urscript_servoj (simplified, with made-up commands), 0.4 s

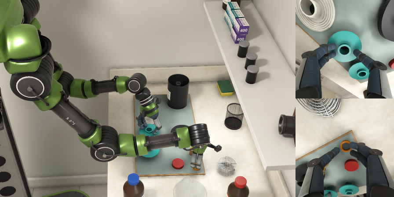R joints 13 26 73 36 -81 115, 652 -289 43, 0 0 -100, -62 -78 0, 24, tips 0 -21 146, 12 20 147, -12 20 147. L joints -28 12 95 20 -72 149, 518 -52 53, 0 0 -100, 52 -85 0, 43, tips 0 30 145, 12 -29 146, -12 -29 146. Torso joints 685. Base. Camera 104 -1242 1304, 25 72 -65, 95 -32 1
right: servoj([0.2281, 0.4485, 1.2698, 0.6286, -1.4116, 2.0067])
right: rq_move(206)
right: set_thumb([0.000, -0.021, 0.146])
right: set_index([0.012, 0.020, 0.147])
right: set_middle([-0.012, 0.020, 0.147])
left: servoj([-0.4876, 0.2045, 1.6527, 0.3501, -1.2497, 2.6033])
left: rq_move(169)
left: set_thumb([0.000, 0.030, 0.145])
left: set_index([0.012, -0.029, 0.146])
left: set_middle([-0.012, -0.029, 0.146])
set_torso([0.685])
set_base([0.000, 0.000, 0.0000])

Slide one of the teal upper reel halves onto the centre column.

right: servoj([0.2279, 0.4478, 1.2720, 0.6284, -1.4126, 2.0078])
left: servoj([-0.4855, 0.2037, 1.6495, 0.3536, -1.2443, 2.5994])
left: rq_move(194)
left: set_thumb([0.000, 0.024, 0.145])
left: set_index([0.012, -0.023, 0.146])
left: set_middle([-0.012, -0.023, 0.146])
set_base([0.000, 0.000, -0.0002])
